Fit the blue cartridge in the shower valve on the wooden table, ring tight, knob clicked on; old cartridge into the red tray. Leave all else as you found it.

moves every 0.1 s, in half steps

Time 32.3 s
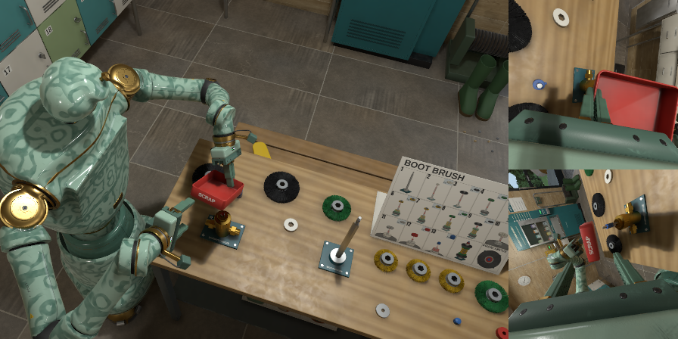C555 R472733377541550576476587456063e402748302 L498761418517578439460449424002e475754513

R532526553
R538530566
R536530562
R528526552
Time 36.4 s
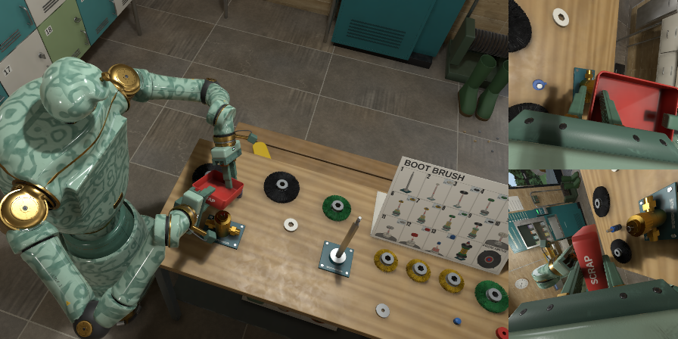C555 R485746399540551576476586455034e418757316 L498761418517578439459449424026e475754513

L493470522
L492450545501498498514
L504464570509492489500
L519490587518486481500e478472558
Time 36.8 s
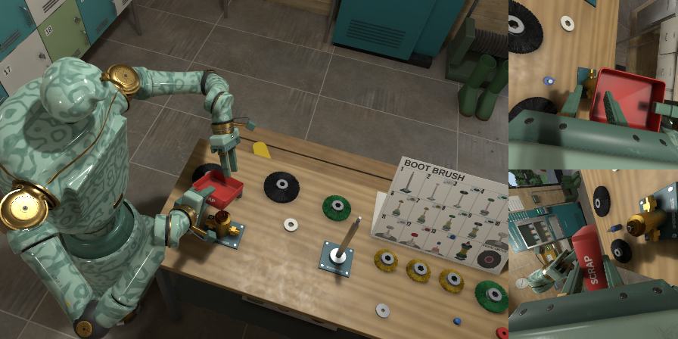C555 R485746399540550577477586456034e418757316 L497754427521579442460453422040e474747520

L534514597524480475500e470484559
L543528601527478470500
L545532602528476468500
L545532602531476468500
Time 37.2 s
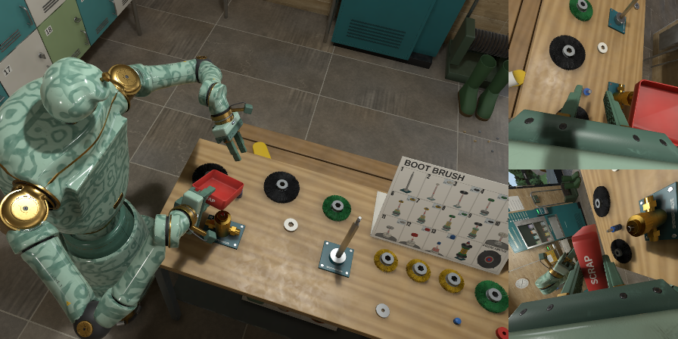C555 R485746399540550577476586456034e418758316 L506759448545580461466476409040e466745533

L542532603531476468500
L540528596527478470500
L525516560518486481500
L509506523
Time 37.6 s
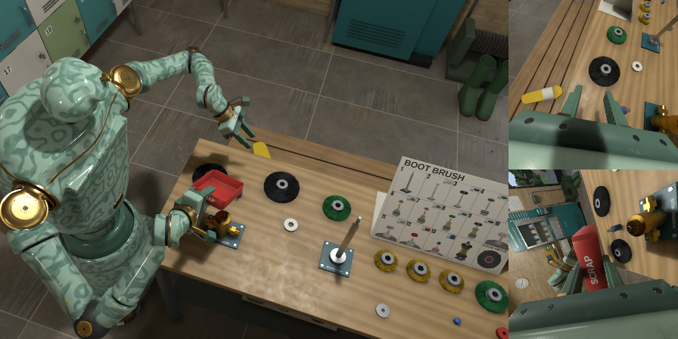C555 R485746399540550577476586456034e418757316 L513764465564575482476498403040e458743542

hold
hold
hold
hold
hold
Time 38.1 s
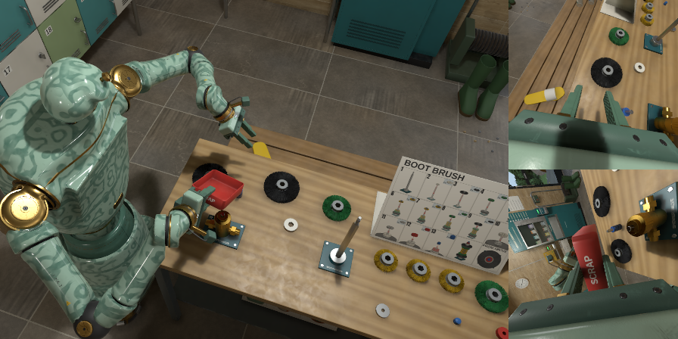C555 R485746399540550576476586456034e418757316 L514765466565574484477500403040e458743542

B499503500
B497507500
B496510501
B495513502
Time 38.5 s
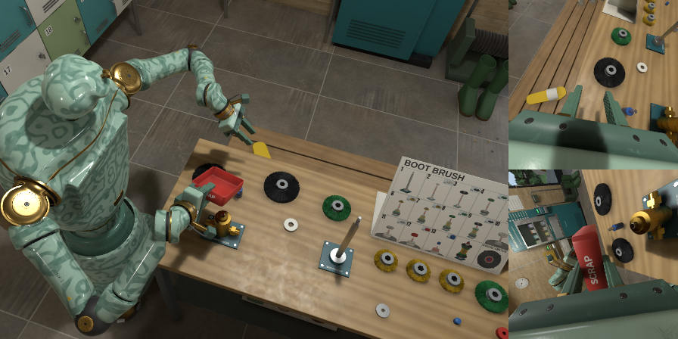C555 R485746403540550577477586456034e418757319 L514765470565574485477500403040e458743545

B494517501
B492520501
B491524502
B490527503
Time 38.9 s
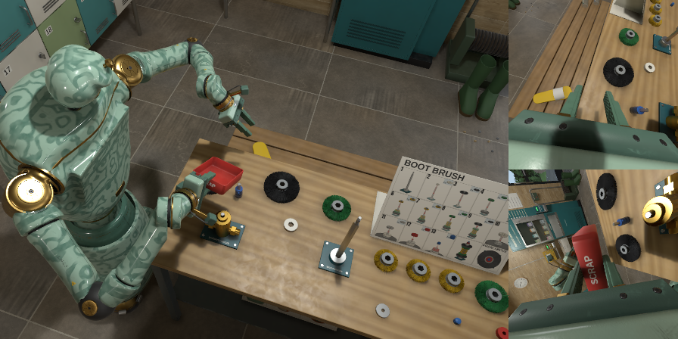C555 R484746412540550577477586456034e418757328 L513765479565574485478500403040e457743554

L499498502 B489530502
B488532502
B486535503
B485538504
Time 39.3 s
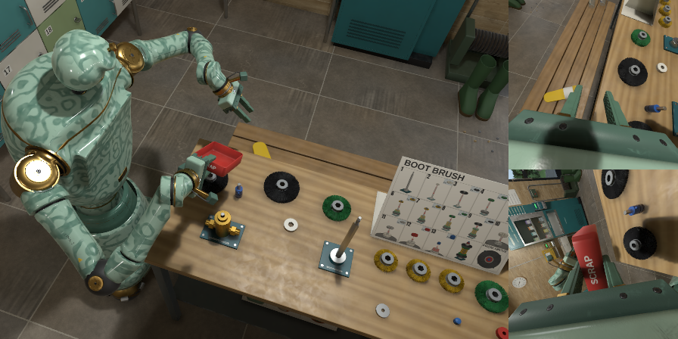C555 R484746427539550577477586455034e418757343 L512764495565574485479500402040e455743569

B485541503
B484543503
B483544504
B482546504
